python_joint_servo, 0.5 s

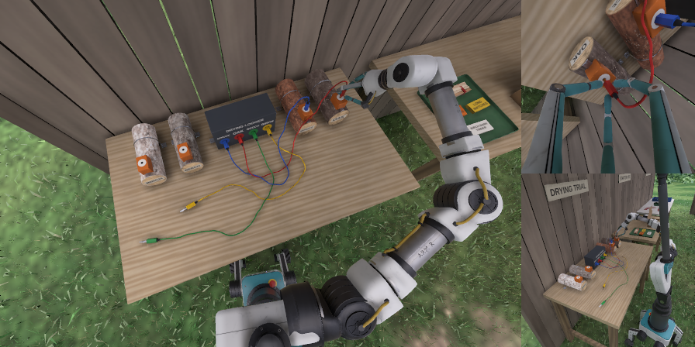R joints 132 61 -109 65 -73 68 156, 785 -436 170, 54 16 -83, 74 38 55, 26, tips 0 -19 199, 17 9 199, -17 9 199. Torso joints 178. Base. Camera 239 -18 847, 35 -5 -93, -15 -99 -1
arm.servo_j([2.298, 1.070, -1.899, 1.138, -1.269, 1.187, 2.730])
arm.gripper.move(0.026)
arm.move_thumb(0.000, -0.019, 0.199)
arm.move_index(0.017, 0.009, 0.199)
arm.move_middle(-0.017, 0.009, 0.199)
torso.move(0.178)
base.move(0.000, 0.000, 0.000)

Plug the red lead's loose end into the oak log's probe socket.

arm.servo_j([2.268, 0.857, -1.913, 0.791, -1.178, 1.434, 2.616])
